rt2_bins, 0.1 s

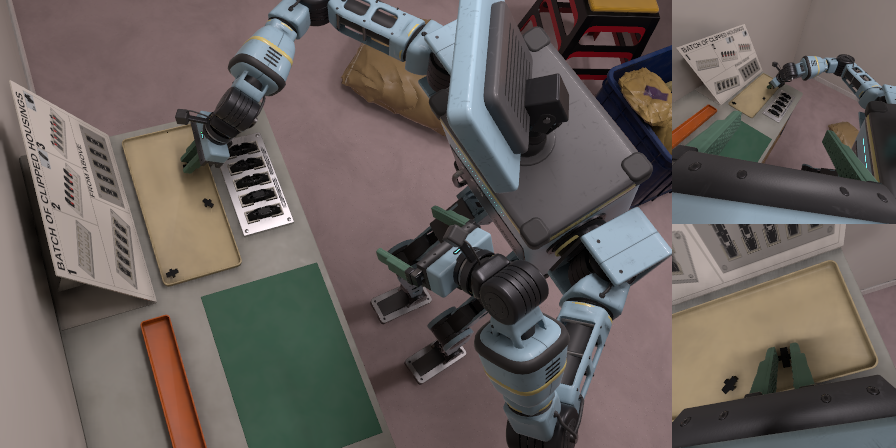R 584 -418 39, 50 -12 -86, -24 -97 0, 18. L 414 78 458, 15 -83 -54, -98 -19 2, 110. Base. Camera 891 389 1515, -32 -32 -89, -86 49 13

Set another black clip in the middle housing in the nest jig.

0 128 128 130 129 128 128 227 128 128 128 128 128 128 0 128 128 128
